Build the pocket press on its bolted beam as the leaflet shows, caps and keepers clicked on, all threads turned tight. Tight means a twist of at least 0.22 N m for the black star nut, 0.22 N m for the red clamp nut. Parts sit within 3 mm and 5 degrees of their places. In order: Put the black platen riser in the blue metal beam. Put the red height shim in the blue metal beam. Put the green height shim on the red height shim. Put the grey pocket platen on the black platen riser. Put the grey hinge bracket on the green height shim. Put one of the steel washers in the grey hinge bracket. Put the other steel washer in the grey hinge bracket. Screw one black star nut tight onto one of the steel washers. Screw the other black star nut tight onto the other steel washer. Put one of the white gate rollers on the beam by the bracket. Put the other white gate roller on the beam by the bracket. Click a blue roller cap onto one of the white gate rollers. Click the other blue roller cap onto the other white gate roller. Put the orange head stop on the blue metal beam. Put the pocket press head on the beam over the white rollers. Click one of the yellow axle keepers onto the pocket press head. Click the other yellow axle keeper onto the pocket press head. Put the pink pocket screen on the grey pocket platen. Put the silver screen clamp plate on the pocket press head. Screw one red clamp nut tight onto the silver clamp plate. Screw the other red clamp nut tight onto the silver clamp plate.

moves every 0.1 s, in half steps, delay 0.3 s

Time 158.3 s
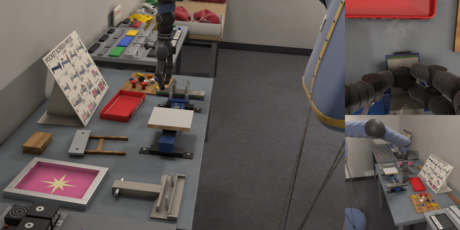C524 R497666702500600500535500594020t500477676i515519677m485519678e578534758

R500496498500596500500t500527488i500480492m500477491
R500496500500596500500e502514502
R500494500500590500500
R502494500500558500500
hold
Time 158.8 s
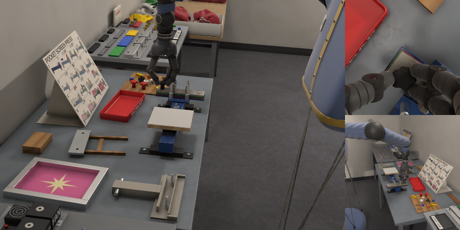C524 R497666702500600500594500533019t500478676i515519677m485519678e579538759

R502496498500504502500
hold
hold
R502496498500538500500e500502500
R502494500500578500500
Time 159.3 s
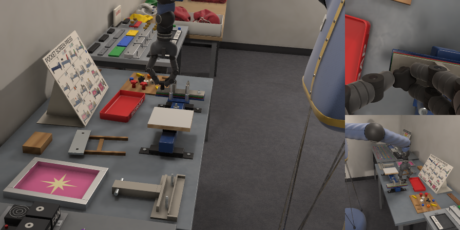C524 R497666703500600500600500499019t500478676i515519677m485519678e579539759

R502494500500596500500t500524489i500482492m500479491
R502496500500596500500t500520492i500485494m500482493e506512505
R502494500502598500500t500522490i500483493m500480492
R502494500502598500500t500525489i500481493m500478491
R502496500500598500500t500526488i500480492m500476490e504512502
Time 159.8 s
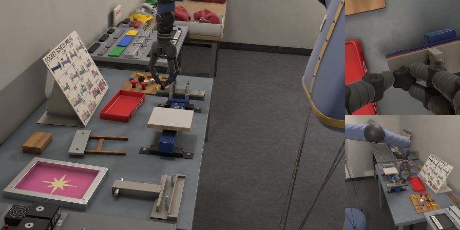C524 R497666703500600500586500450019t500478676i515519677m485519678e580541759

R504494500500592500500
R504494498500560500500
Ri500481492
hold
R500496498502504500500
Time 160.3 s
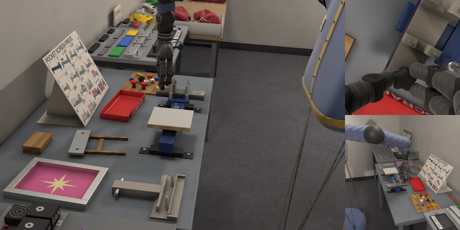C524 R497666703500600500522500402019t500478676i515518677m485520678e581543760

hold
hold
R500496498500484500500
R500494498500466500500t500520492i500486495m500481493
R500494498500474500500t500507497i500495498m500493498
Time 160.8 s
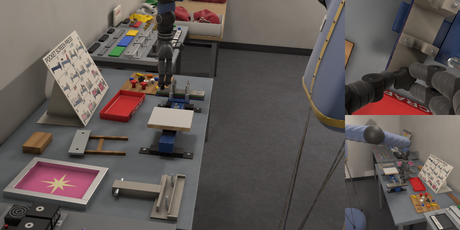C524 R497666703500600500519500402019t500478676i515518677m485520678e581543760

Rt500499500i500500499m500501500
R502496498t500498500i500501500m500503500
R502496498502500502500t500497500i500502500m500504500
Rt500496500i500503500m500504500
Rt500492500i500509500m500509499
